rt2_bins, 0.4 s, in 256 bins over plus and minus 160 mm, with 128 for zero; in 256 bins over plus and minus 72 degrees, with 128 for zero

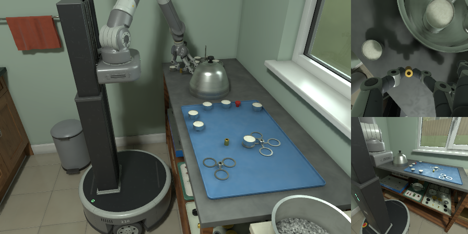R 436 386 839, 11 14 -98, 78 -62 0, 13, tips 0 -21 175, 30 113 167, 0 15 178, -30 108 170. Base. Camera 178 -1257 1508, 11 84 -54, 99 -14 -2

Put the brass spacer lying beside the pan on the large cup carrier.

0 155 141 190 128 128 128 255 128 128 128 128 122 132 128 128 128 128 127 128 128 128 128
